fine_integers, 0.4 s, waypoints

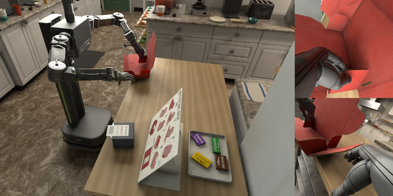R 501 -207 961, -4 41 -91, 76 61 24, 81, tips 13 -11 103, 18 89 104, 4 90 105, -11 90 102, -24 88 86. L 528 186 941, 34 24 -91, -57 82 0, 0, tips 13 -32 104, 20 -42 104, 5 -42 105, -9 -36 47, -18 -35 42. Base. Camera 847 -1320 1757, -13 76 -63, 98 19 3
50064,-20655,96113,-11888,-26242,-5405,8060,1283,-1084,10315,1782,8871,10410,351,8985,10541,-1074,8981,10206,-2356,8798,8567,52805,18605,94127,-8162,26034,1761,0,1283,-3202,10385,2016,-4240,10404,456,-4209,10483,-870,-3585,4718,-1839,-3525,4241,0,0,0

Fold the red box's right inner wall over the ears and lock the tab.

48380,-14376,96829,-11911,-26280,-5377,8060,1256,-1003,10335,1769,8887,10426,310,9009,10541,-1071,8969,10208,-2336,8816,8563,52806,18681,93944,-8183,26066,1765,0,1882,-5302,9485,1756,-3623,10098,356,-3010,9783,-900,-3525,4706,-1806,-3526,4229,1,1,3
